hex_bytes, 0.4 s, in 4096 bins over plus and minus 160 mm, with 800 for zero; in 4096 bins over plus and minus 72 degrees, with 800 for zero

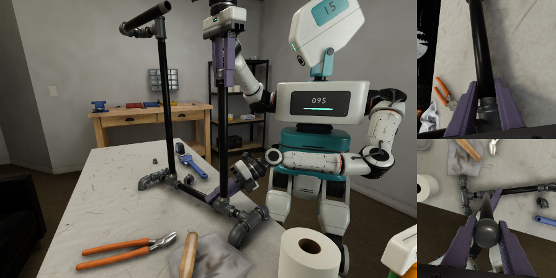R 41 -2 580, 0 100 0, -53 0 85, 36. L 0 391 619, -83 55 -13, 44 77 47, 26. Camera 424, -1 26 96, 100 2 0

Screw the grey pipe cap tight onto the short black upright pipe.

7FC802800800801728FFE800800800800800800FFF
